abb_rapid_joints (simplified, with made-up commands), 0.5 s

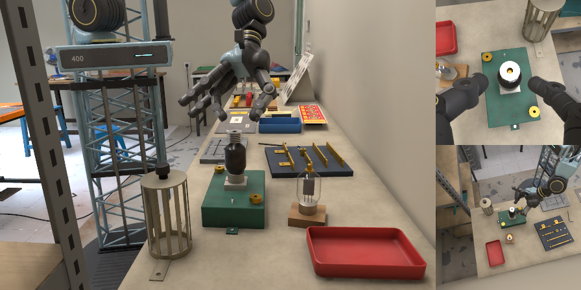R joints -66 41 -16 118 112 -32 52, 566 383 218, 59 -26 -76, -42 -91 -3, 50, tips 0 -38 176, 30 125 157, 0 36 178, -30 125 157. Torso joints 661. Base. Camera 1281 264 380, -95 9 -31, 11 99 -5
MoveAbsJ [-65.9,40.6,-15.6,117.9,112.3,-31.6,52.2], v10, fine, tool0;
g_MoveTo 49.8;
Set_thumb [0.0,-37.6,175.7];
Set_index [30.3,124.5,157.2];
Set_middle [0.0,35.5,178.1];
Set_ring [-30.3,125.0,156.6];
Set_torso [660.8];
Set_base [0.0,0.0,0.0];

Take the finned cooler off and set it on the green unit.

MoveAbsJ [-64.7,41.0,-14.0,116.6,115.0,-33.6,48.3], v20, fine, tool0;
g_MoveTo 50.2;
Set_thumb [0.0,-37.7,175.6];
Set_index [30.3,124.5,157.4];
Set_middle [0.0,35.9,178.2];
Set_ring [-30.3,124.9,156.8];
Set_base [0.1,0.0,0.0];
